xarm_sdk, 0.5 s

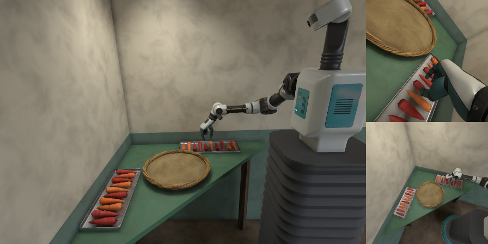R 410 -533 120, -13 -6 -99, 97 18 -14, 16, tips 15 25 124, 15 69 125, 6 43 74, -10 40 66, -22 39 60. Base. Camera 475 784 717, 7 -94 -34, -100 -6 -5
arm.set_servo_cartesian([409.6, -533.4, 119.9, -172.1, 2.0, 100.7])
arm.set_gripper_position(142)
arm.move_thumb(14.9, 25.0, 123.8)
arm.move_index(15.4, 68.6, 125.3)
arm.move_middle(6.2, 43.3, 74.5)
arm.move_ring(-9.8, 40.1, 66.2)
arm.move_little(-21.5, 39.3, 59.9)
base.move(0.0, 0.0, 0.0)

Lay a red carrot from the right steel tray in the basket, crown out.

arm.set_servo_cartesian([419.2, -556.5, 70.9, -180.0, -0.1, 91.8])
arm.set_gripper_position(171)
arm.move_thumb(14.3, 22.6, 124.3)
arm.move_index(14.9, 71.2, 125.7)
arm.move_middle(6.1, 43.3, 74.9)
arm.move_ring(-9.8, 40.2, 66.6)
arm.move_little(-21.6, 39.3, 59.2)
